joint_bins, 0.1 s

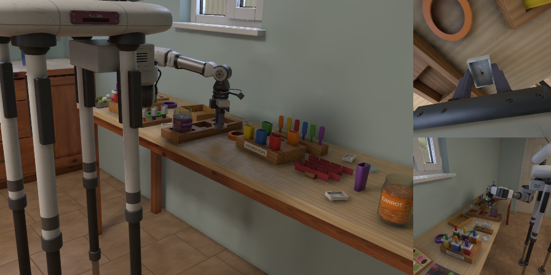R joints -62 105 91 125 78 81 -36, 629 -10 936, -1 1 -100, -45 -89 -1, 37. Torso joints 637. Base. Camera -494 -1172 1407, 64 70 -31, 75 -66 4

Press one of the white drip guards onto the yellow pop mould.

128 130 121 126 122 134 143 66 128 128 128 128
